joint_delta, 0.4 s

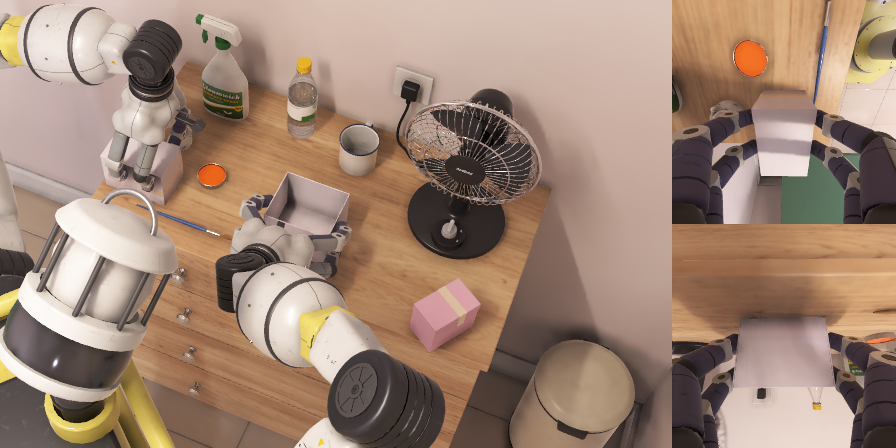R joints 131 -5 -114 113 53 -47 18, 607 292 65, 63 51 -59, -63 78 0, 134, tips 29 -81 235, 29 79 235, -29 79 235, -29 -81 235. L joints -46 98 74 128 -69 115 -92, 401 579 86, -8 11 -99, -78 -63 -1, 85, tips 29 56 234, 29 -55 234, -29 -55 234, -29 56 235. Torso joints 436. Camera 39 -672 1698, 32 47 -82, 87 -49 6

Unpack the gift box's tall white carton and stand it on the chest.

R500500500500499499501485t500506500i500491500m500491500r500511500 L515482509495512497487484t500491498i500514497m500513497r500486497
